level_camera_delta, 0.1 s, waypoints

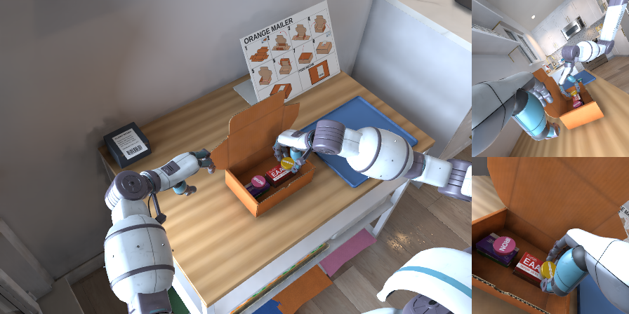R 185 1133 859, 0 100 1, -60 -1 80, 41, tips 22 23 153, 30 86 155, 5 82 155. L -91 992 690, 34 87 36, -61 50 -62, 55, tips 21 -21 153, 30 -95 155, 6 -96 154. Base. Camera 1996, 1 79 61, 100 -1 0

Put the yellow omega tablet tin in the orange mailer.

R500498500500500500503t499498500i500503500m500504500 L499500500499500501499t500500500i500499500m500499500 B500500500
